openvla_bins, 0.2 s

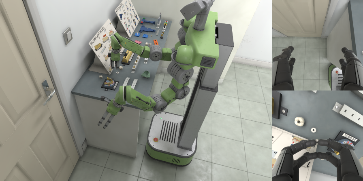R -173 -182 1585, -15 71 69, 20 71 -68, 2, tips 18 -10 131, 18 9 131, -18 6 130, -18 -6 130. L -172 146 1191, -47 52 71, 27 -68 68, 126, tips 18 74 147, 18 -74 147, -18 -74 147, -18 74 147. Base. Camera 1085, 3 -70 -71

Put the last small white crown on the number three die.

113 149 107 128 135 135 0 128 128 128 128 128 128 128 128 128 128 128 128 128 128 128 128 128 128 255 128 128 128 128 128 128 128 128 128 128 128 128 128 128 128
